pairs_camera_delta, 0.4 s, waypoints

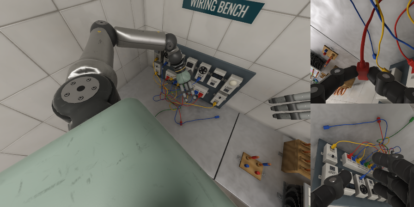R 392 12 317, -25 17 95, -96 7 -26, 27, tips 0 -23 145, 23 21 146, 0 21 146, -23 21 146. L 213 -68 645, 47 77 42, 20 -56 80, 9, tips 0 15 144, 23 -78 145, 0 -12 145, -23 -78 145. Base. Camera 1573, 0 -54 -84

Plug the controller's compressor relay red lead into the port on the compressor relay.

R: position x=-1 y=+0 z=+0 grip=-1 thumb thumb_x=+0 thumb_y=+0 thumb_z=+0 index index_x=+0 index_y=+0 index_z=+0 middle middle_x=+0 middle_y=+0 middle_z=+0 ring ring_x=+0 ring_y=+0 ring_z=+0 | L: position x=-12 y=-32 z=+16 rotation rx=-5.2 ry=-8.6 rz=-13.7 grip=-9 thumb thumb_x=+0 thumb_y=-32 thumb_z=-20 index index_x=+0 index_y=-1 index_z=+0 middle middle_x=+0 middle_y=+45 middle_z=-35 ring ring_x=+0 ring_y=+0 ring_z=+0 | base forward=+0 left=+0 turn_left=+0.0
